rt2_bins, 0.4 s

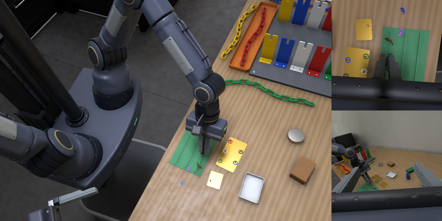R 344 -337 1185, 78 62 -7, 61 -78 -13, 110. L 467 -20 933, 2 -36 -93, -99 14 -7, 6. Camera 582 -382 1752, -28 47 -83, 94 33 -13

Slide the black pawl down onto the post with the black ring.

0 128 128 128 128 128 128 0 177 142 126 127 140 178 238
